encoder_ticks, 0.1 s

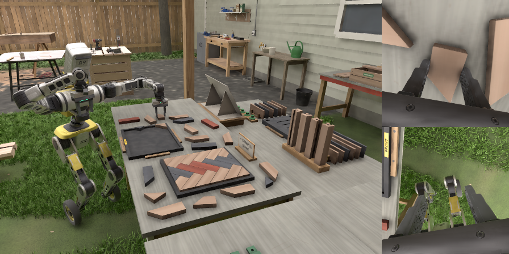R joints 120 35 -83 98 -61 109 -111, 381 -131 237, 0 0 -100, 0 -100 0, 60. L joints 84 93 -80 110 -88 94 -16, 332 454 29, 0 0 -100, -55 -84 0, 48. Torso joints 282. Base. Camera 1727 -748 749, -61 68 -41, 74 67 -1
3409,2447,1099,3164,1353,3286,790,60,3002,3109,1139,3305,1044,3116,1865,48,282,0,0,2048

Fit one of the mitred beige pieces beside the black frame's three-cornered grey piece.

3409,2447,1099,3164,1353,3286,789,60,3016,3105,1162,3302,1056,3151,1867,38,283,0,0,2048
